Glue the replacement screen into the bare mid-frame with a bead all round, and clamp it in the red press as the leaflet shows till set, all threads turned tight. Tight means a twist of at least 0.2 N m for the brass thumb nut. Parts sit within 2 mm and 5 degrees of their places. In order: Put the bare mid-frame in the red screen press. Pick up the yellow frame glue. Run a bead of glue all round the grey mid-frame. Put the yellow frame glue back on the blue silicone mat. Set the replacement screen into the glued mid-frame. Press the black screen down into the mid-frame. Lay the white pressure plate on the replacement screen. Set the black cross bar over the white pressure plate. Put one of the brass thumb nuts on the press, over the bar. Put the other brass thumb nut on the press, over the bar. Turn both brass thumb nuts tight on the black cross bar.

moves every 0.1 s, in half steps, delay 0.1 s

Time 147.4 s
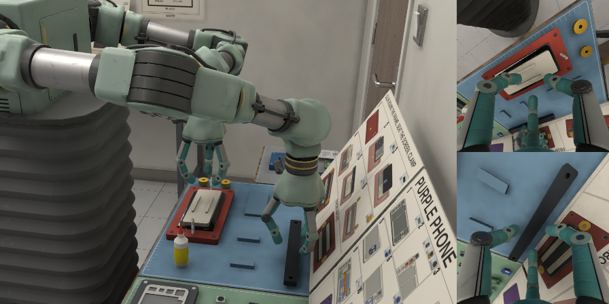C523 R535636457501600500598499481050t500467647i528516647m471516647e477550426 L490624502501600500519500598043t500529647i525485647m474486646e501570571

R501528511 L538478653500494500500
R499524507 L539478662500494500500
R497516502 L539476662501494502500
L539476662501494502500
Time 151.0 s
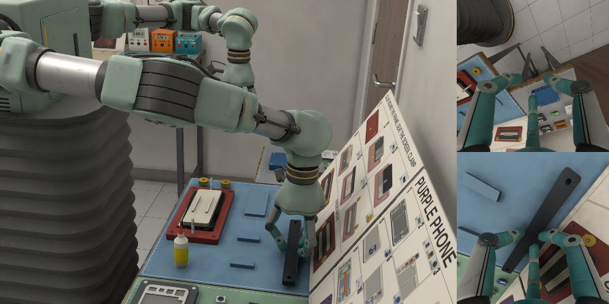C523 R536642459500600500598500481023t500476647i513511644m486511644e478555429 L510614574500600500510500599042t500529647i525485647m475486646e473557634

hold
hold
R495490498
R493478499
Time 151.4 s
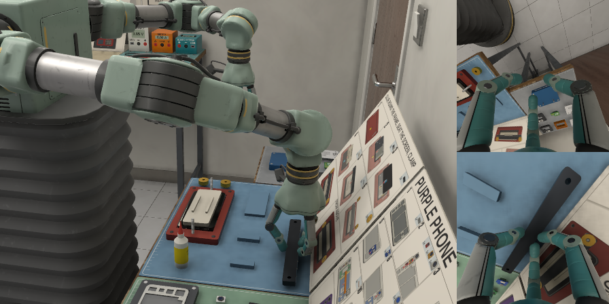C523 R536642459500600500598500481022t500476647i512511643m488511644e478555429 L510614574500600500510500599042t500529647i525485647m475486646e473557634

R485454502
R475432505
R456422520
R437426538499500503500
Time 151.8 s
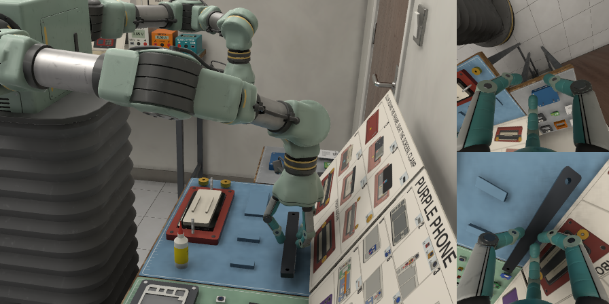C523 R534636460500600500598500481022t500476647i512511643m488511644e477551427 L510614574500600500510500599042t500529647i525485647m475486646e473557634

R411448562500500504500
R392468582501500506500
R380484593501500506500 L497498499
R375492600501500506500
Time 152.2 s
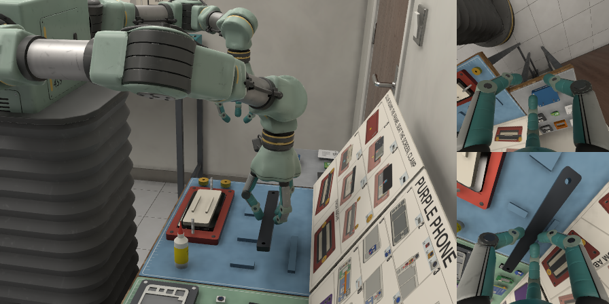C523 R522628469499600500598501481021t500476647i511511643m488511644e475543423 L510614574500600500510500599042t500529647i525485647m475486646e473557634

R373496604501500506500
R373498604501500506500
R379500598503500505500
R390502590503500505500
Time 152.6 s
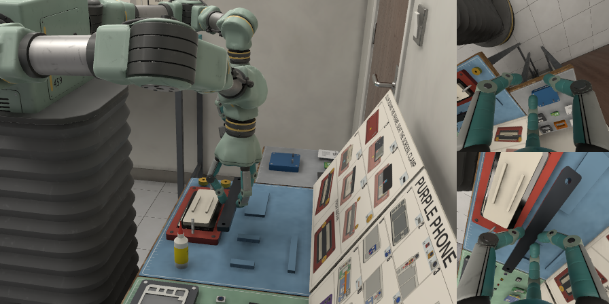C523 R504628484496600501598504481021t500476647i511511643m488511644e476540426 L510614574500600500510500599042t500529647i525485647m475486646e473557634

R414508567
R439510546
R465510524
hold
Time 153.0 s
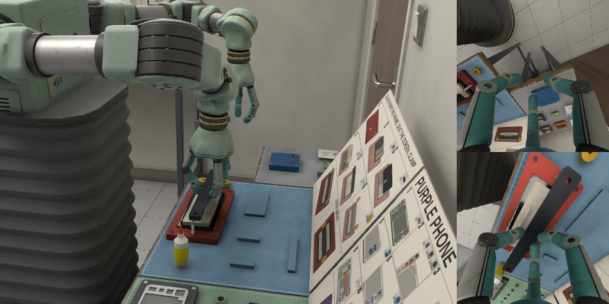C523 R492629495494600501598506481021t500476647i511511643m488511644e478541431 L510614574500600500510500599042t500529647i525485647m475486646e473557634

hold
hold
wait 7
R499500498498500501500
R499504498
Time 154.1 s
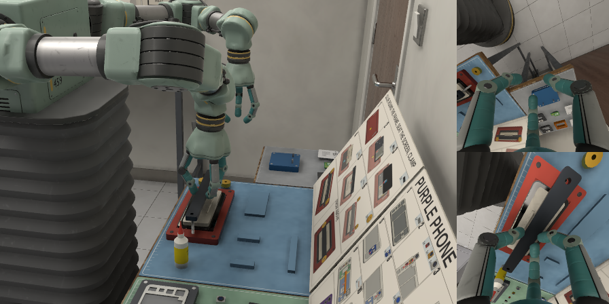C523 R490630496494600502598506481021t500476647i511511643m488511644e479542432 L510614574500600500510500599042t500529647i525485647m475486646e473557634

R497508499497498502500
R497510499
R497510499
R497510499
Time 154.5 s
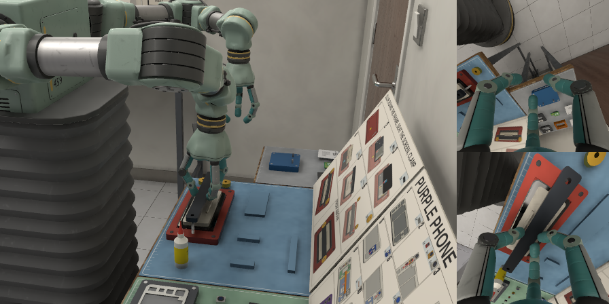C523 R491631496493600500598507482021t500476647i511511643m488511644e479543433 L510614574500600500510500599042t500529647i525485647m475486646e473557634

R497496499
hold
hold
hold
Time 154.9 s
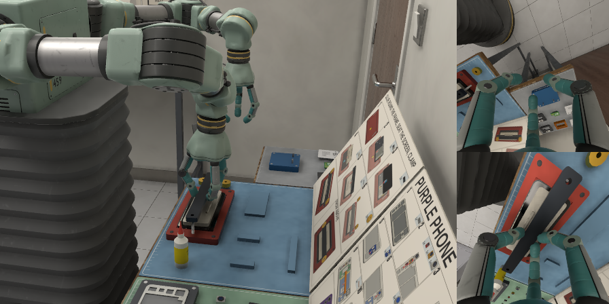C523 R490632496493600500598507482021t500476646i511511643m489511643e479543434 L510614574500600500510500599042t500529647i525485647m475486646e473557634

hold
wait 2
R496494498
R498492497
R498488497
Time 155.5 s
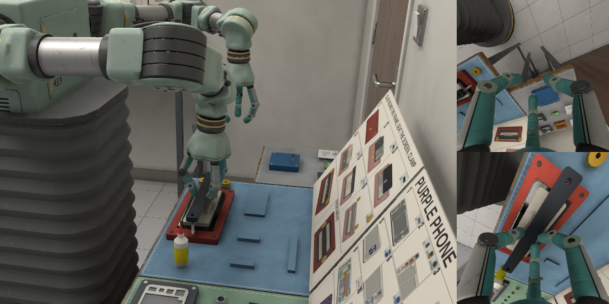C523 R490632496493600500598507482021t500476646i511511643m489511643e479543434 L510614574500600500510500599042t500529647i525485647m475486646e473557634

R497488499
R497490499
hold
hold
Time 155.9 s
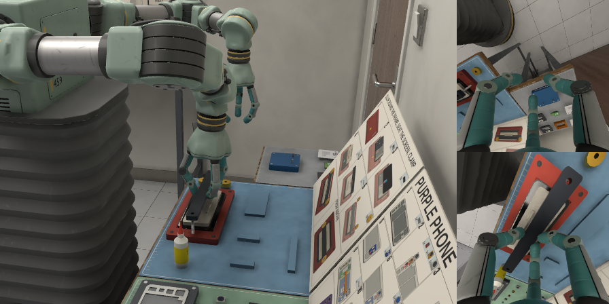C523 R491630496493600500598507482021t500476646i511511643m489511643e479542433 L510614574500600500510500599042t500529647i525485647m475486646e473557634

hold
Ri497492498m503492498
hold
hold
R497498499
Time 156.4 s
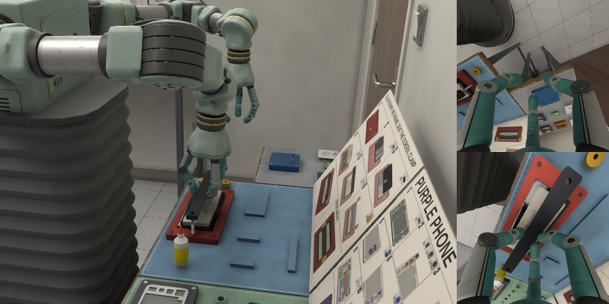C523 R491630496493600500598507482021t500476646i511511643m489511644e479542434 L510614574500600500510500599042t500529647i525485647m475486646e473557634

R497502499
R496506500
R496510498
R496512498
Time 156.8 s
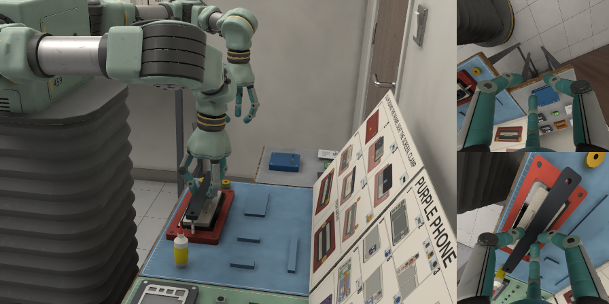C523 R491631496493600500598507482021t500476646i511511643m489511644e479542434 L510614574500600500510500599042t500529647i525485647m475486646e473557634

R496512498
R496514498
R497496499
hold
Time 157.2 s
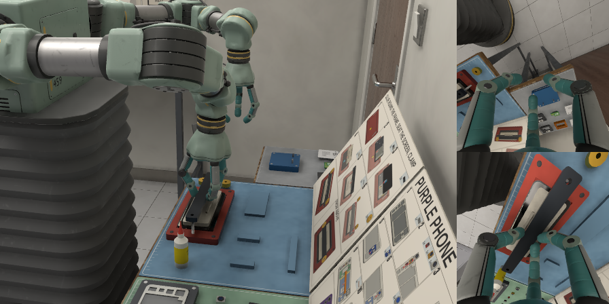C523 R490632496493600500598507482020t500476646i510511643m489511644e479543434 L510614574500600500510500599042t500529647i525485647m475486646e473557634

hold
R496496498
hold
R496496498i498491497m502492497
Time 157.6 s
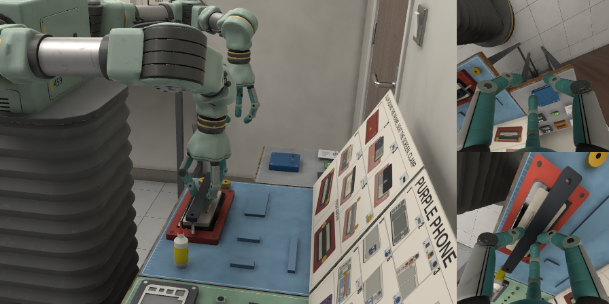C523 R490632496493600500598507482020t500476646i510511643m489511644e479543434 L510615574500600500510500599042t500529647i525485647m475486646e473557634

hold
R496492498
R499490498i496494497m503494497
R497488499
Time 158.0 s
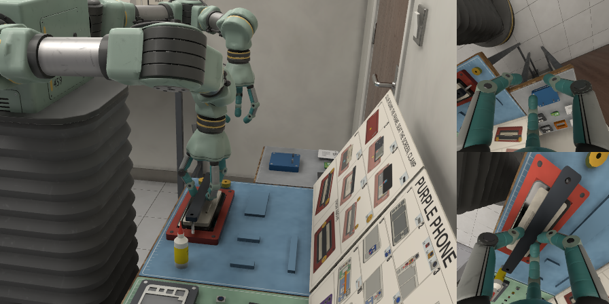C523 R490632496493600500598507482020t500476647i511510643m489510643e479543434 L510614574500600500510500599042t500529647i525485647m475486646e473557634

R497488499
hold
hold
hold
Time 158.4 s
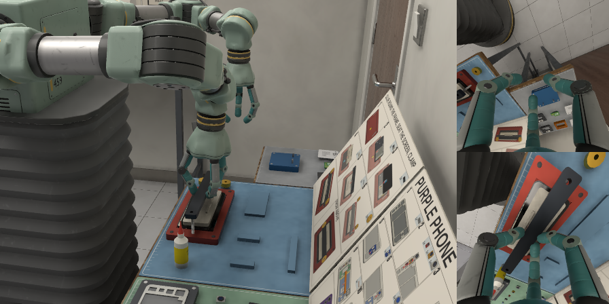C523 R490630496493600500598507482020t500476647i510511643m489511643e479542434 L510614574500600500510500599042t500529647i525485647m475486646e473557634

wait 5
R498500501502500499500
R499504503i497493497
R499508503
R498510501
R497512499
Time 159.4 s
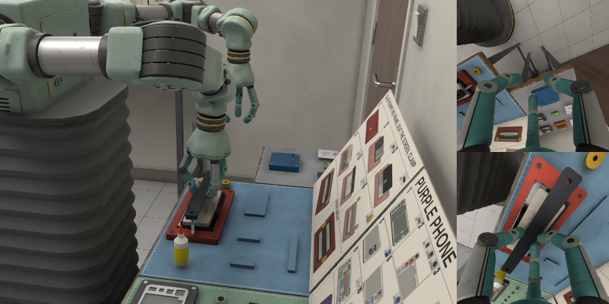C523 R491631496493600501598507482020t500476647i510511643m489511643e479543434 L510614574500600500510500599042t500529647i525485647m475486646e473557634

R497512499
R497512499
R497512499
R499512498
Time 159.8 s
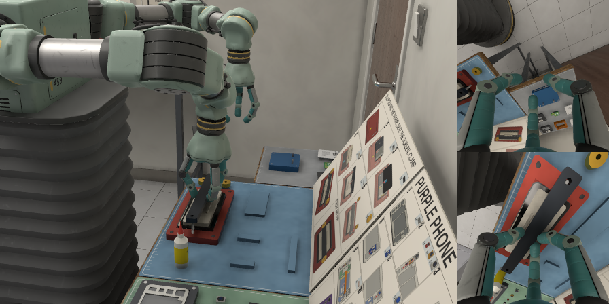C523 R491633496493600501598507482020t500476647i510511643m489511643e479544434 L510614574500600500510500599042t500529647i525485647m475486646e473557634

R499512498
hold
hold
hold
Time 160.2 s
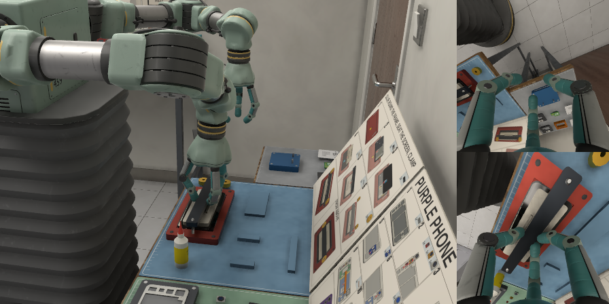C523 R491635496493600501598507482020t500476647i510511643m489511643e479546434 L510614574500600500510500599042t500529647i525485647m475486646e473557634

hold
Rt500508497i498495498m502496498
Rt500502500i500499500m500499500
Rt500499500i501500500m499500500
R496498498t500498500i502501500m498501500
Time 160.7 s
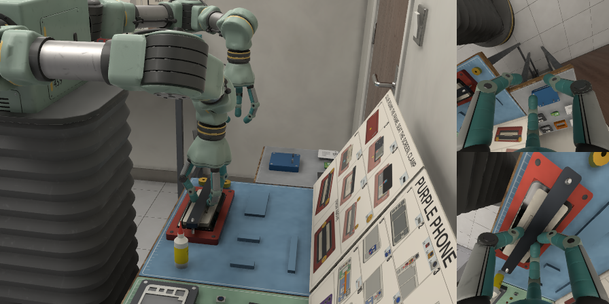C523 R491636496493600501598507482022t500475647i510511643m489511643e479546434 L510614574500600500510500599042t500529647i525485647m475486646e473557634

Rt500497499i503502500m496502500
Rt500495499i507503501m493503501
Rt500487500i518507503m483507503
Rt500488500i522509503m478509503
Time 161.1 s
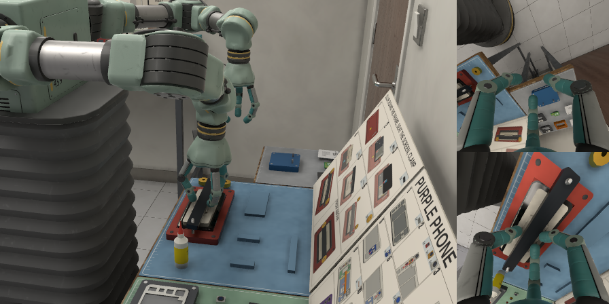C523 R491636496493600501598507482031t500470646i515513643m485513643e479546434 L510614574500600500510500599042t500529647i525485647m475486646e473557634

Ri523509503m476509503
Ri520508502m480508502
Ri511504501m494502500
Ri500499500m502499500
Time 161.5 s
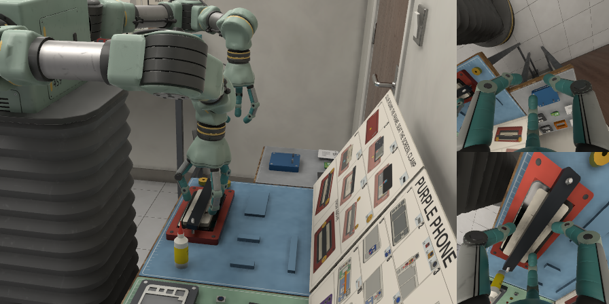C523 R491636496493600501598507482072t500459647i539522646m460522647e479546434 L510614574500600500510500599042t500529647i525485647m475486646e473557634

R497494499m505498500
R497488499i496498500
R497476499501500497500i496499500
R497454499501500493500i498499500
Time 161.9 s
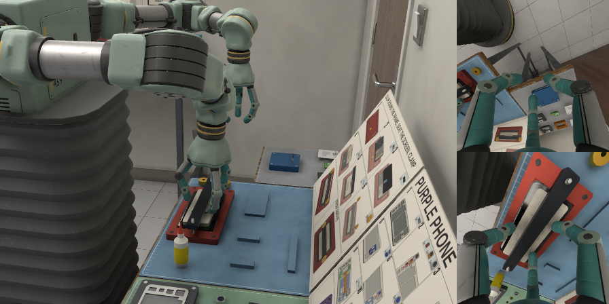C523 R491635496493600501598507482068t500459647i537521647m464521647e479546434 L510614574500600500510500599042t500529647i525485647m475486646e473557634

R496436498499500489500i499500500
R496432498498500488500
R495442498499500489500
R495462498
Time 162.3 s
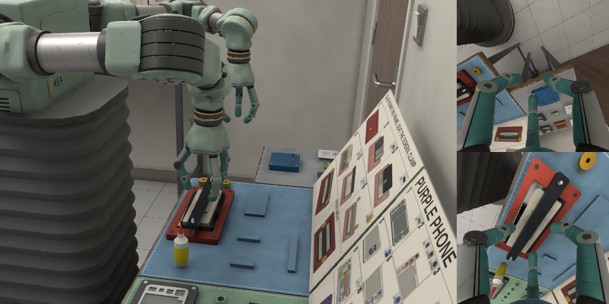C523 R491627496498600500598502482067t500459647i536521647m464521647e479540433 L510614574500600500510500599042t500529647i525485647m475486646e473557634

R497478499
hold
hold
hold
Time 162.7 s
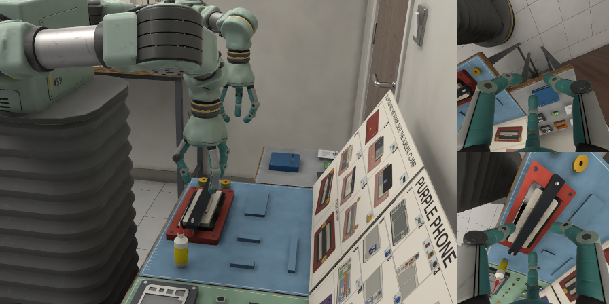C523 R491624496500600500598500482067t500459647i536521647m464521647e478536433 L510614574500600500510500599042t500529647i525485647m475486646e473557634

hold
R499520498
R503540498
R507558496
R510560497
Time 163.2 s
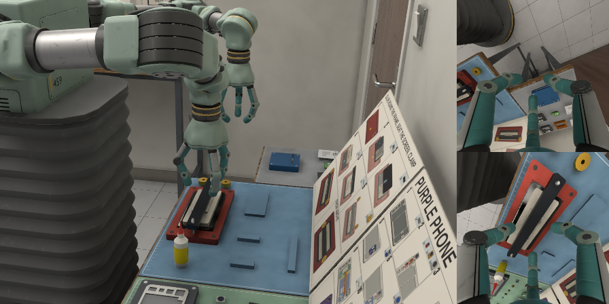C523 R491627496500600500598500482067t500459647i536521647m464521647e478538433 L510614574500600500510500599042t500529647i525485647m475486646e473557634

R509550495
R509534495
R507518496
R507506496
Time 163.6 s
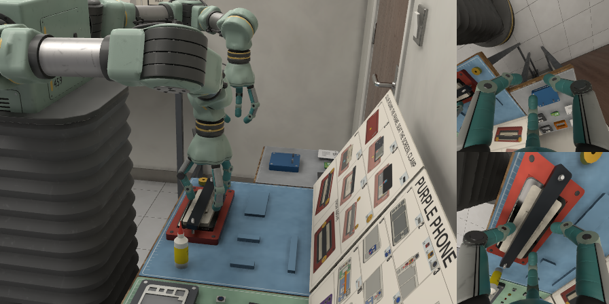C523 R493634496500600500598500482067t500459647i536521647m464521647e479543434 L510615574500600500510500599042t500529647i525485647m475486646e473557634

R505502497
R505500497
R505498497
hold
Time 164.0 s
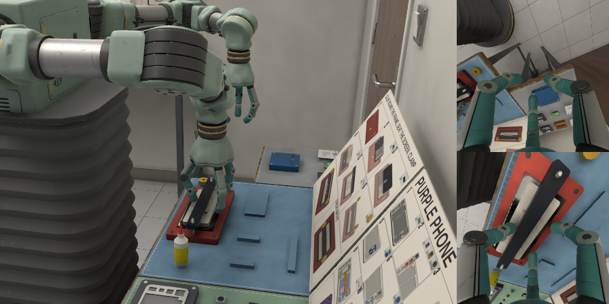C523 R494635496500600500598500482067t500459647i536521647m464521647e479544434 L510614574500600500510500599042t500529647i525485647m475486646e473557634

R497496499
R488492500
R482478501
R479460503
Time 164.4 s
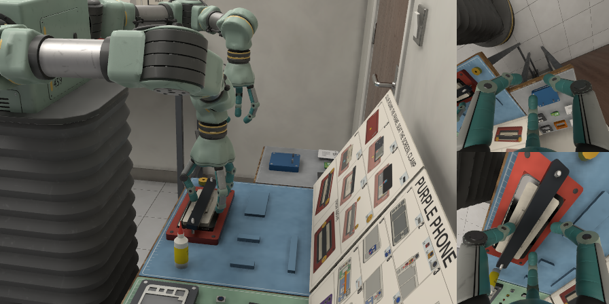C523 R494635496500600500598500482067t500459647i536521647m464521647e479544434 L510614574500600500510500599042t500529647i525485647m475486646e473557634

R479438503
R480428502
R484440500
R488462500
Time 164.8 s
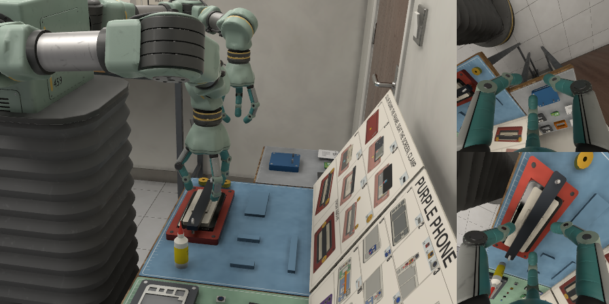C523 R491627496500600500598500482067t500459647i536521647m464521647e479539434 L510614574500600500510500599042t500529647i525485647m475486646e473557634

hold
hold
hold
hold
hold
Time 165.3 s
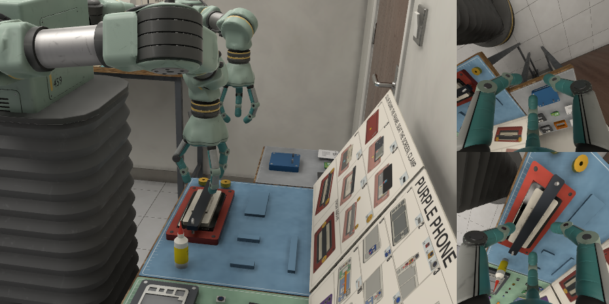C523 R491624496500600500598500482067t500459647i536521647m464521647e478536433 L510614574500600500510500599042t500529647i525485647m475486646e473557634

R497498511500516500500t500508500i493496500m507496500
R495500528500534500500t500512500i490494500m511494500
R494502554500566500500t500508500i493496500m507496500
R491502578500592500500t500504499i495497499m505497499
R490502595500614500500t500502500i498499500m503498500
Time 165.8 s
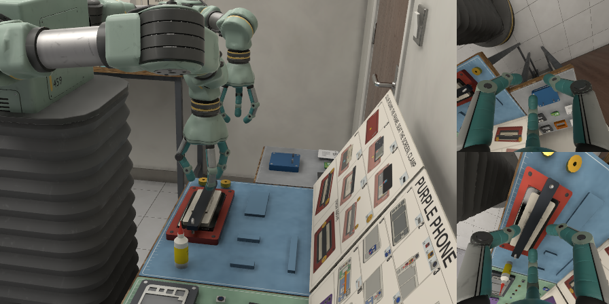C523 R490624499500600500595500470048t500469647i528516647m472516647e479537436 L510614574500600500510500599042t500529647i525485647m475486646e473557634

R488500605500626500500t500503499i496498499m504498499
R487500611500632500500t500507498i492495497m509495497
R486504609500632500500t500501500i499499500m502499500
R488522605500628500500t500503500i495497499m505497499e507564595 Le504502495
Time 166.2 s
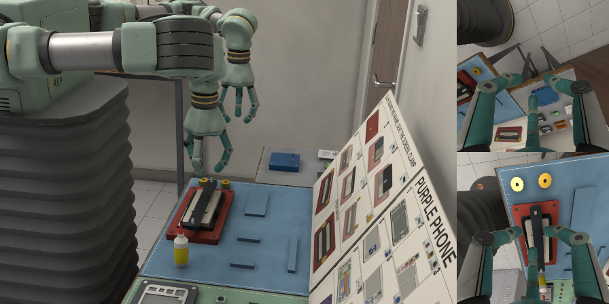C523 R489624514500600500562500421038t500473645i524514645m477513645e482543448 L510615574500600500510500599042t500529647i525485647m475486646e473557634

R488544596502618499500t500497502i503502502m496502502e503576590
R490558579501596497500t500498501e497584573
R491562558501572497500e495574560
R494544533499544498500
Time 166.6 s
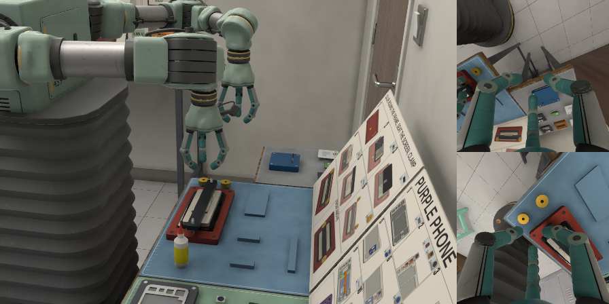C523 R488629529499600500504500400038t500472647i523513646m477513646e483552462 L510615574500600500510500599042t500529647i525485647m475486646e473557634

R495526516
R497510506502510499500
hold
hold
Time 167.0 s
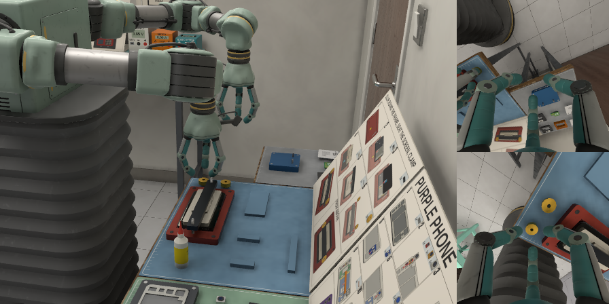C523 R488635534500600499485499401041t500472647i525514647m475514647e482558466 L510615574500600500510500599042t500529647i525485647m475486646e473557634

R496498498500500500500
hold
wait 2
R500506500
R500516500
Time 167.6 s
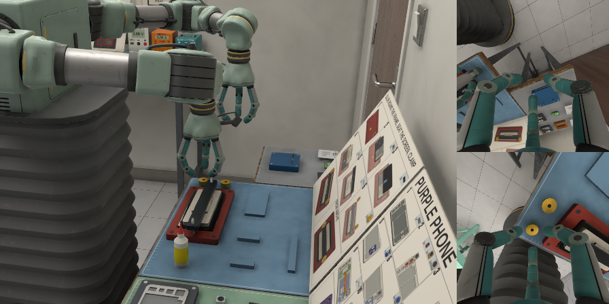C523 R488635534500600500485500401041t500472647i525514647m475514647e482558466 L510614574500600500510500599042t500529647i525485647m475486646e473557634

R498528501
R498534501
R498532501
R497528499
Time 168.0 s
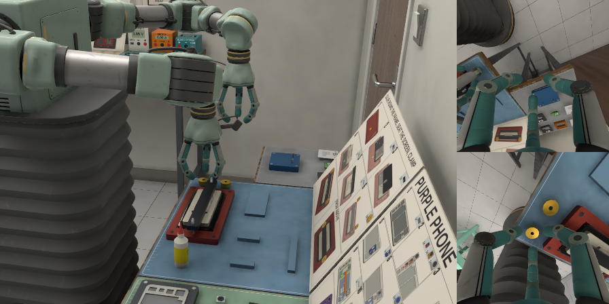C523 R488639534500600500485499401041t500472647i525514647m475514647e482561467 L510614574500600500510500599042t500529647i525485647m475486646e473557634

hold
hold
R497502499
hold
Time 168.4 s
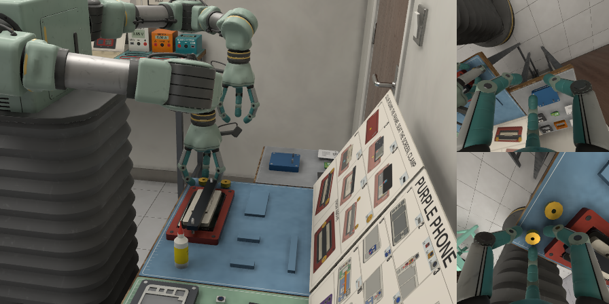C523 R488643534500600499485499401041t500472647i525514647m475514647e482563467 L510614574500600500510500599042t500529647i525485647m475486646e473557634

hold
hold
Rt500504500i496498500m504498500
Rt500512500i490494500m511494500
Rt500512500i490494500m511494500
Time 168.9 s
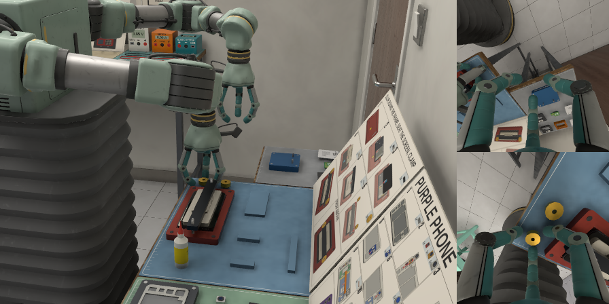C523 R488643534500600500485499401037t500474647i523513647m477513647e482563467 L510614574500600500510500599042t500529647i525485647m475486646e473557634

Rt500504499i497498499m503498499
Rt500503498i495497497m505497497
Rt500506497i491495495m509495495
Rt500508497i489494495m511494495
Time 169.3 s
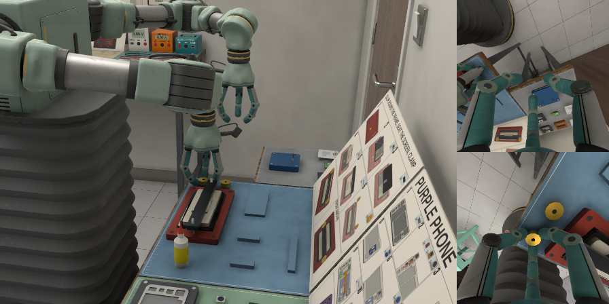C523 R488643534500600500485499401022t500481646i517510646m484509646e482563467 L510614574500600500510500599042t500529647i525485647m475486646e473557634

hold
Rm509495496
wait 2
R497488495500496500500
R498478488502490499500
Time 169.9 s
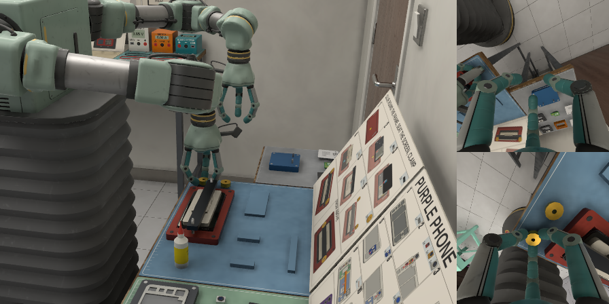C523 R488643534500600500485499401020t500482646i516509646m485509646e482563467 L510614574500600500510500599042t500529647i525485647m475486646e473557634

R497452470502472499500
R496432447502448499500
R495422422500422500500
R492428404500400500500
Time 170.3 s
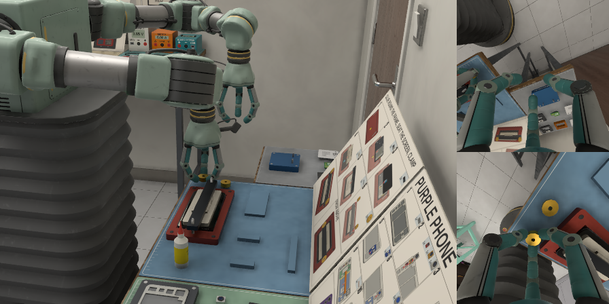C523 R488638531500600500495500400020t500482646i516509646m485509646e483559464 L510615574500600500510500599042t500529647i525485647m475486646e473557634

R491448390498386501500
R491468383500378500500 L496500493
R490480381498376501500 L491510473500502500500
R491488379498374501500 L488524447
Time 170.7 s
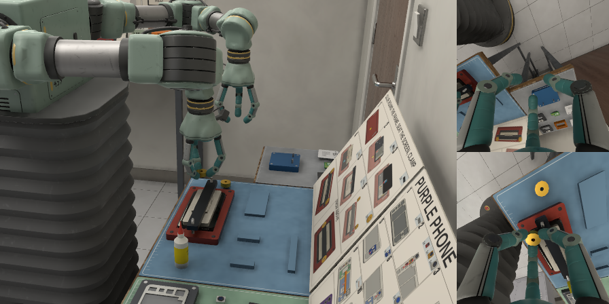C523 R487629517500600500547500412020t500482646i516509646m485509646e483547450 L510614574500600500510500599042t500529647i525485647m475486646e473557634

R489490380498374501500 L481540410500506500500
R491492379500374500500 L476556380500508500500
R491492379500374500500t500507497i491494496 L473566359500508500500
R491494379500374500500 L470572349500508500500
